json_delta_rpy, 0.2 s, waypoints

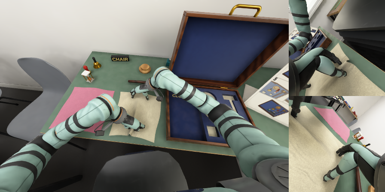R 480 -36 12, 0 1 -100, 29 96 1, 74, tips 12 -4 105, 18 83 105, 3 82 106. L 311 12 14, 1 -1 -100, 29 96 0, 30, tips 14 -16 107, 18 -47 105, 2 -70 107. Base. Head -7 44. Camera 197 -10 488, 52 -9 -85, -12 -99 3

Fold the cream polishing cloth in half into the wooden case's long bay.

{"right": {"position": {"x": -0.3, "y": -0.9, "z": -4.7}, "rotation": {"roll": -0.9, "pitch": 0.3, "yaw": -0.7}, "grip": 0.93, "thumb": {"thumb_x": 0.4, "thumb_y": 0.2, "thumb_z": -0.2}, "index": {"index_x": 0.0, "index_y": -2.5, "index_z": 0.5}, "middle": {"middle_x": 0.9, "middle_y": 0.7, "middle_z": 1.0}}, "left": {"position": {"x": 0.1, "y": -0.1, "z": -7.7}, "rotation": {"roll": 0.1, "pitch": 0.4, "yaw": 0.2}, "grip": 0.00, "thumb": {"thumb_x": 3.5, "thumb_y": -19.2, "thumb_z": -3.1}, "index": {"index_x": -0.7, "index_y": 5.2, "index_z": -1.8}, "middle": {"middle_x": 0.9, "middle_y": 14.6, "middle_z": -1.1}}, "base": {"forward": 0.3, "left": 0.0, "turn_left": 0.0}, "head": {"pan": -0.4, "tilt": -0.5}}
